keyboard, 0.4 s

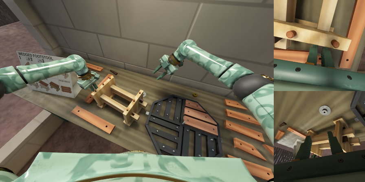R 129 414 448, -57 82 1, 45 32 -83, 40. L -271 491 374, 16 98 -10, -52 0 -85, 10. Base. Camera 617, 0 79 61, 100 0 0

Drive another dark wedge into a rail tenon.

L> f8 s1 x10
